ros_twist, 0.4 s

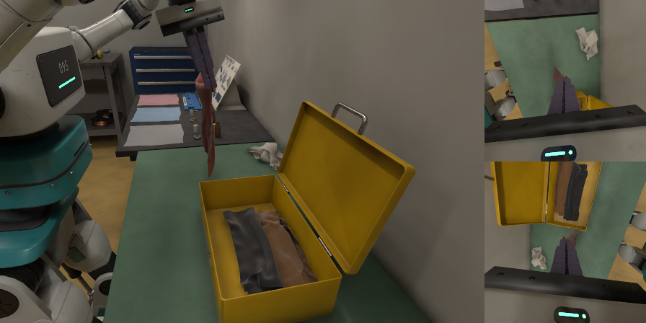R 458 -33 372, 27 1 -96, -96 -4 -27, 3. L 450 196 372, 27 1 -96, 96 3 27, 3. Base. Camera 398 -687 511, 19 87 -46, 98 -20 3

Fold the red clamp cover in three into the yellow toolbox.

right_twist: {linear: {x: 0.001, y: -0.083, z: 0.015}, angular: {x: 0.00, y: -0.02, z: 0.00}}
right_gripper: {position: 0.003}
left_twist: {linear: {x: 0.004, y: -0.081, z: 0.015}, angular: {x: 0.00, y: 0.00, z: 0.00}}
left_gripper: {position: 0.000}
cmd_vel: {linear: {x: 0.000, y: 0.000}, angular: {z: 0.000}}
